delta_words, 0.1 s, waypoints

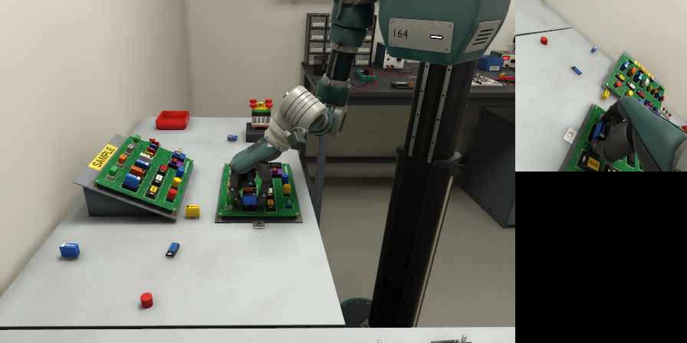R -14 415 718, 0 100 0, -100 0 0, 13, tips 14 27 124, 15 66 125, 7 45 63, -10 44 56, -22 42 51. Base. Camera 456, 0 44 90, 100 -1 0

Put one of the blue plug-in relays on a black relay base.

R down 3 close 13t502514496i502486496m500500500r500499500l500500501 B500500499
